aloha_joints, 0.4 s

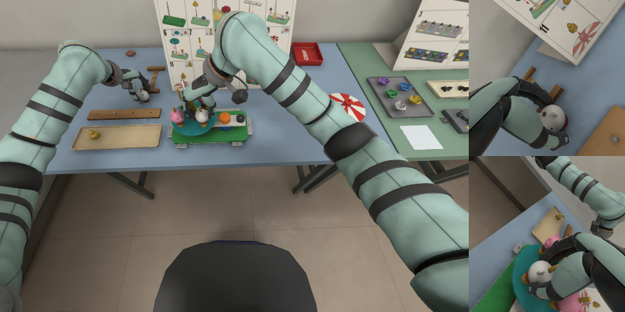R joints 80 17 -36 88 103 -103 11, 511 95 103, 2 1 -100, -1 100 1, 29, tips 13 18 104, 20 59 105, 5 59 106. L joints 55 54 -19 84 75 -84 40, 667 329 28, 0 0 -100, -99 13 0, 46, tips 13 -10 105, 20 -69 106, 6 -69 105. Torso joints 134. Base. Head 1 46. Camera 213 3 440, 47 1 -88, 2 -100 0
[0.963, 0.939, -0.335, 1.462, 1.316, -1.469, 0.693, 0.58, 0.013, -0.010, 0.105, 0.020, -0.069, 0.106, 0.006, -0.069, 0.105, 1.398, 0.304, -0.629, 1.530, 1.804, -1.792, 0.192, 0.35, 0.013, 0.018, 0.104, 0.020, 0.059, 0.105, 0.005, 0.059, 0.106, 0.134, 0.000, 0.000, 0.000, 0.017, 0.803]

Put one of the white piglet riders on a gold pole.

[0.963, 0.939, -0.335, 1.463, 1.316, -1.469, 0.693, 0.41, 0.013, -0.017, 0.105, 0.020, -0.061, 0.106, 0.006, -0.061, 0.105, 1.397, 0.304, -0.630, 1.530, 1.803, -1.791, 0.192, 0.43, 0.013, 0.015, 0.105, 0.021, 0.063, 0.105, 0.005, 0.063, 0.106, 0.134, 0.000, 0.000, 0.000, 0.017, 0.803]
